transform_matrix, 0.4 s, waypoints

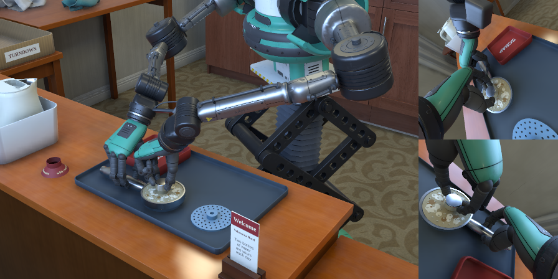R 523 160 25, 2 0 -100, 85 53 2, 19, tips 17 31 123, 25 65 124, 11 65 124, -10 42 56, -22 42 51. L 471 253 59, 0 1 -100, -43 90 1, 24, tips 13 -28 124, 23 -69 125, 6 -66 124, -10 -41 57, -22 -42 51. Base. Camera 726 1193 680, -32 -82 -47, -93 37 -1
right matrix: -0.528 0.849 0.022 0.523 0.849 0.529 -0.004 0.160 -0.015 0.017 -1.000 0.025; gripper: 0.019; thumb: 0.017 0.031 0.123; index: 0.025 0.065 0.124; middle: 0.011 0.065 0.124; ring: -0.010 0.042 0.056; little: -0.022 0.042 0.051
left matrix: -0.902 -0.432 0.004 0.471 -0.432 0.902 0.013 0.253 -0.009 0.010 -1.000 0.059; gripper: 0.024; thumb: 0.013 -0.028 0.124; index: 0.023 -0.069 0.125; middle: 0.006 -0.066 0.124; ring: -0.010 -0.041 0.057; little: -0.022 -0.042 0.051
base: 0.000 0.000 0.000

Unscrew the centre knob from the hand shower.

right matrix: -0.529 0.849 0.016 0.524 0.849 0.529 -0.011 0.159 -0.018 0.008 -1.000 0.013; gripper: 0.004; thumb: 0.022 0.075 0.099; index: 0.021 0.043 0.116; middle: 0.005 0.042 0.113; ring: -0.011 0.042 0.056
left matrix: -0.505 -0.863 0.005 0.470 -0.863 0.505 0.010 0.253 -0.011 0.001 -1.000 0.058; gripper: 0.009; thumb: 0.018 -0.043 0.120; index: 0.022 -0.060 0.123; middle: 0.006 -0.061 0.123; ring: -0.010 -0.043 0.055; little: -0.021 -0.042 0.051
